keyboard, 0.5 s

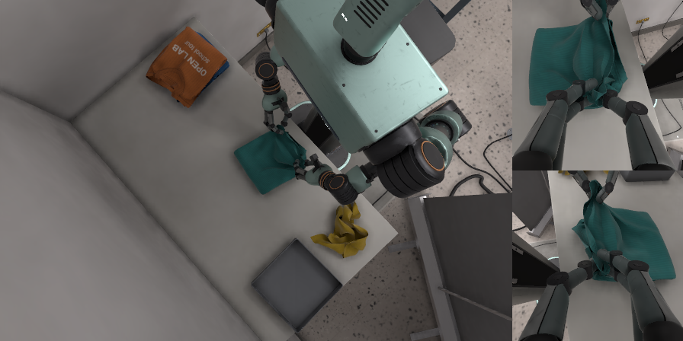R 92 1242 280, 25 68 -69, -86 -17 -48, 0, tips 0 -4 144, 12 7 147, -12 12 145. L 161 1239 153, -40 81 42, 86 18 48, 0, tips 0 5 146, 12 -8 148, -12 -7 143. Base. Camera 1322, 0 99 10, 100 0 0

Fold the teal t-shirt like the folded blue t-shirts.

R> d3 f15 w1 k1 j2 L> d1 f17 w2 k1 j1
